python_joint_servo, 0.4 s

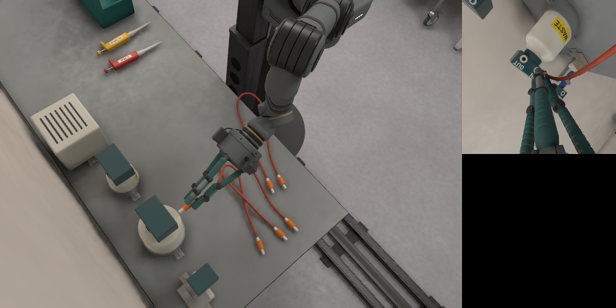R joints 44 24 56 134 45 -94 124, 291 -617 192, 8 -93 -36, 1 36 -93, 17. Torso joints 804. Base. Camera 533 -759 1064, -29 31 -91, 63 77 6
arm.servo_j([0.762, 0.424, 0.979, 2.340, 0.781, -1.646, 2.159])
arm.gripper.move(0.017)
torso.move(0.804)
base.move(0.000, 0.000, 0.000)

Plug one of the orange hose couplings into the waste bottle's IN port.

arm.servo_j([0.784, 0.388, 0.977, 2.258, 0.759, -1.537, 2.084])
arm.gripper.move(0.000)
